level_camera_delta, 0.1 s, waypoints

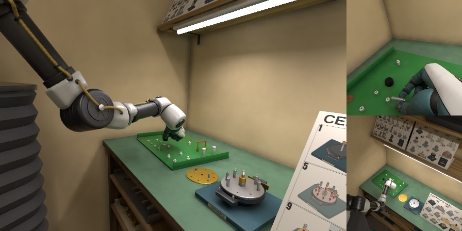R -23 265 871, -50 71 50, 71 1 71, 0, tips 15 38 124, 16 57 125, 6 44 69, -10 41 61, -21 40 55. Base. Camera 323, 1 19 98, 100 -4 0

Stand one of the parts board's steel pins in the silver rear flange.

R500501500500500499500t500504499i501496499m500500500r500500500l500500500 B500500499
